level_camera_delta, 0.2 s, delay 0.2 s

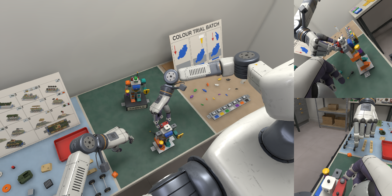R 116 802 471, 27 81 -52, -85 -4 -52, 21, tips 16 21 124, 15 70 125, 6 45 62, -10 43 56, -22 41 51. L -52 808 365, 21 97 15, -79 26 -56, 25, tips 14 -19 124, 15 -75 125, 6 -43 74, -10 -40 66, -21 -39 59. Base. Camera 960, 4 79 61, 100 -5 0

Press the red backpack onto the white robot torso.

R501496501499500499485t501537487i507463484m500499501r500500500l501499501 L500500501500500500499t500500500i500500500m500500500r500500500l500500500 B500500500
